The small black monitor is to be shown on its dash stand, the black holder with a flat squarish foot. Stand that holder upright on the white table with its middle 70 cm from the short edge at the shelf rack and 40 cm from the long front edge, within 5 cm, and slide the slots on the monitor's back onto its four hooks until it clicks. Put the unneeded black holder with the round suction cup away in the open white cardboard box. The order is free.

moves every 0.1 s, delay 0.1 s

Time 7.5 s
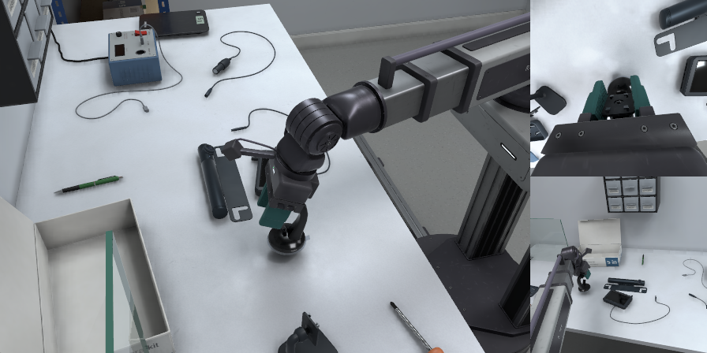C541 R503652398464593497492501600036e542605413

R500471500e501477500
R500472500e500477500
R500474500e499477500
R500480500e498479500
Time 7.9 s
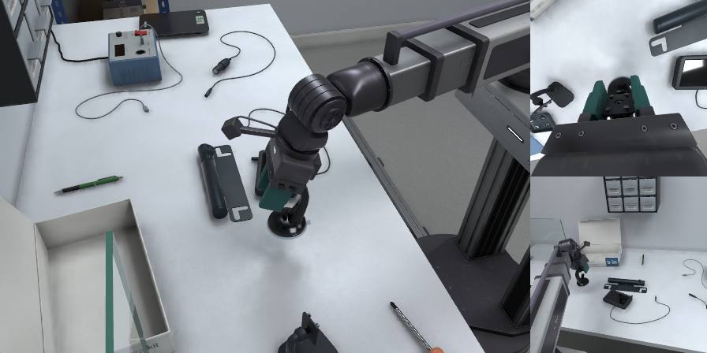C541 R503642398464593497492500600036e542595413

R500489500e498488500
R500497500
hold
hold
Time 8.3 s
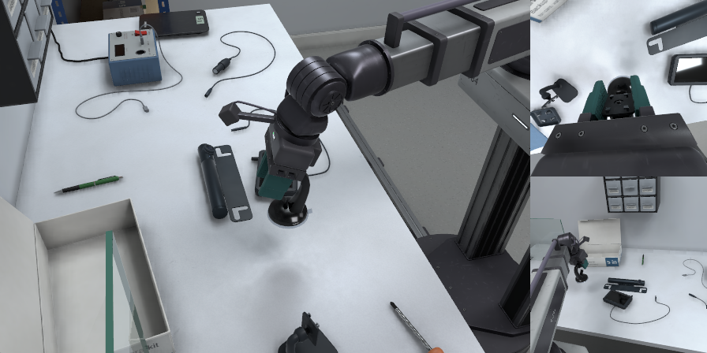C541 R503638398466594497492500600036e541592413

hold
R500500487
R496500474
R479500471
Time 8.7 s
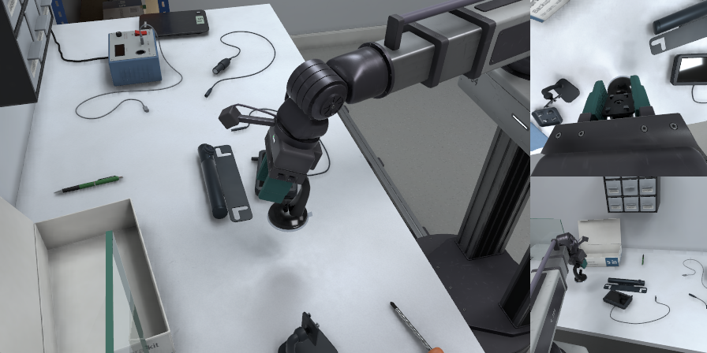C541 R503638393466594497493500600036e541592408

R459500477
R447500484
R444500488
R444499490
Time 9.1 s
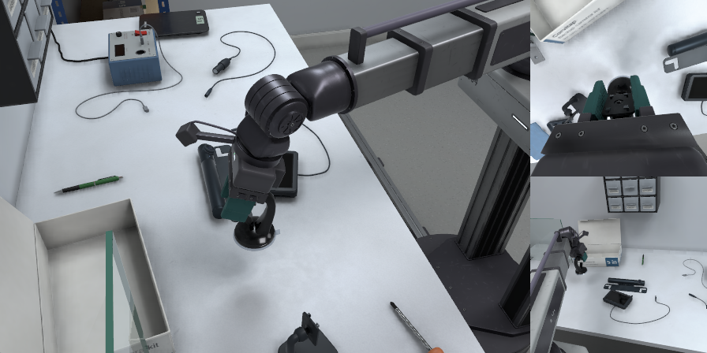C541 R483638385466594497492500600036e521592400

R445499490
R445500489
R445500487
R446500485
